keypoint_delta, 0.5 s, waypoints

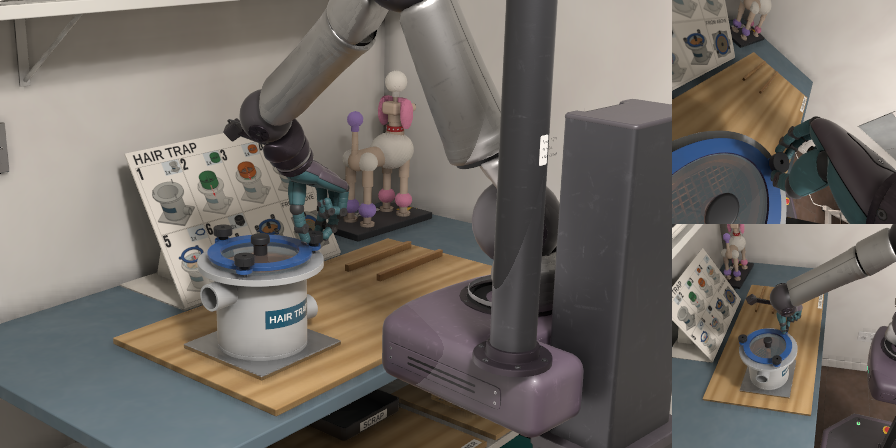R -34 489 1543, 1 100 -1, 67 0 74, 22, tips 15 28 124, 24 65 125, 6 64 125, -10 40 64, -22 39 58. Base. Camera 685, 0 29 96, 100 0 0

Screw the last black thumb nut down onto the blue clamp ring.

R501500500508500519491500487t504535485i497483494m499485493r500500495l501501496
